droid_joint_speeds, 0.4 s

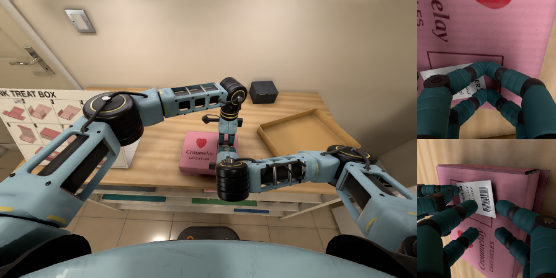R joints 56 29 -87 138 21 -111 -82, 366 -60 88, 61 -5 -79, -78 7 -62, 19, tips 19 -17 131, 19 18 131, -19 18 131, -19 -17 131. L joints 84 -2 -95 65 -86 87 62, 454 -68 70, -14 1 -99, 99 -8 -14, 0, tips 18 3 130, 19 -6 130, -19 -4 130, -19 6 129. Torso joints 726. Base. Head 0 54. Camera 124 0 556, 58 0 -81, 0 -100 0

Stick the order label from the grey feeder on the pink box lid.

[0.00, 0.00, 0.00, 0.00, 0.00, 0.00, 0.00, 0.84, 0.000, 0.000, 0.000, 0.000, 0.000, 0.000, 0.000, 0.000, 0.000, 0.000, 0.000, 0.000, 0.03, 0.01, 0.02, 0.03, 0.02, 0.03, 0.02, 1.00, 0.000, 0.000, 0.000, 0.000, 0.000, 0.000, 0.000, 0.000, 0.000, 0.000, 0.000, 0.000, 0.000, 0.000, 0.000, 0.000, 0.00, 0.00]
